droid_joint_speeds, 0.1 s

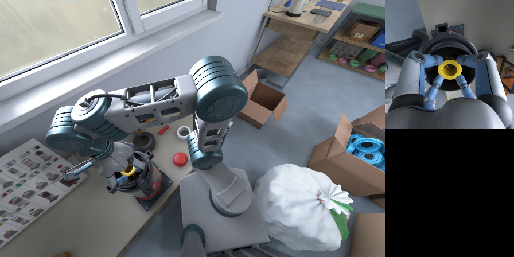R joints -30 -63 -8 115 1 74 108, 187 364 295, 0 0 -100, 97 -25 0, 49, tips 0 -34 156, 34 0 157, 0 34 157, -34 0 156. Torso joints 587. Base. Camera 9 153 785, 53 -8 -84, -14 -99 0

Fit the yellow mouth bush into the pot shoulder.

[0.00, 0.00, 0.00, 0.00, 0.00, 0.00, 0.00, 0.79, 0.000, -0.032, 0.012, 0.055, 0.000, 0.020, 0.000, 0.053, 0.027, -0.053, 0.000, 0.027, 0.000, 0.000, 0.000, 0.00]
